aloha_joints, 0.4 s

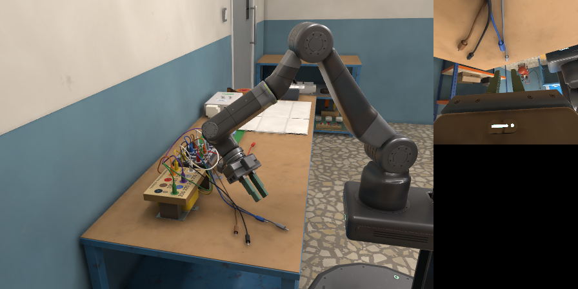R joints -20 46 78 34 91 39, 431 211 83, -64 37 -67, -49 -87 -1, 23. Torso joints 322. Base. Camera 294 1139 628, 25 -89 -38, -96 -26 -3
[-0.346, 0.805, 1.356, 0.600, 1.596, 0.674, 0.21, 0.322, 0.000, 0.000, 0.000]

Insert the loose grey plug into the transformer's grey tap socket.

[-0.354, 0.839, 1.381, 0.623, 1.572, 0.653, 0.21, 0.322, 0.000, 0.000, 0.000]
